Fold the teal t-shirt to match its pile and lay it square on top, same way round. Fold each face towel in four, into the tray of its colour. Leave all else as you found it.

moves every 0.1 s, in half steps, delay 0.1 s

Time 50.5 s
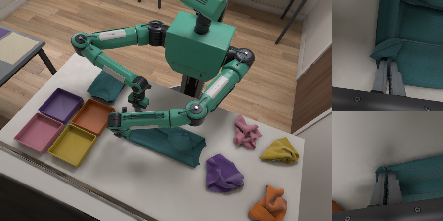C560 R466759396490597477591500460003e396685457 L451759361507598516591500460005e540697362

hold
R502504501500500500504 L502502501500500500504
hold
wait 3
R504488501502500501500 L504486501
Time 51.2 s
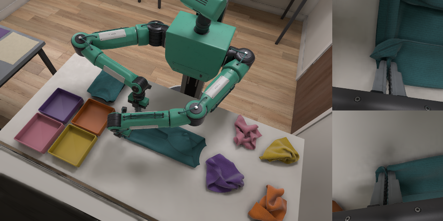C560 R466759396490597477591500460004e396685457 L451759361507598516591500459005e540697363

R507474498503502503500 L509472498501500502500
R512464495 L511462497501498504500
R516460496501500504500 L516460496501498504500
R518460497501500504500 L518460495503500505500
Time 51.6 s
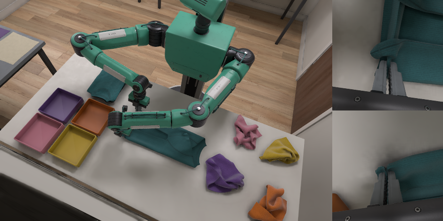C560 R468753395488597479591502459004e397682454 L453753361505599516592502460005e543694359

R521458494503502505500e515470469 L520460496503500505500e524480484
R526458491503502505500e520468462 L524458490503498505500e527478481
R528456490503500505500e520472462 L528456490503498505500e530480476
R533458487503500505500e526472455 L533456489503500505500
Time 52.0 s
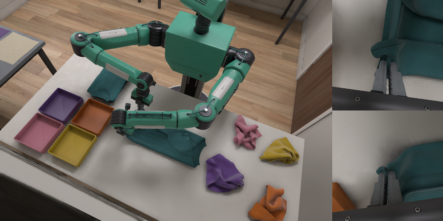C560 R472744393485597480591506458004e401676447 L457745359501598518592506461005e550690354

R536458486503502505500 L537456488503500505500
R542458483502502507500 L542456483503500505500
R547456483502502507500 L547458481503498505500
R550460479502502507500 L550460479502498507500
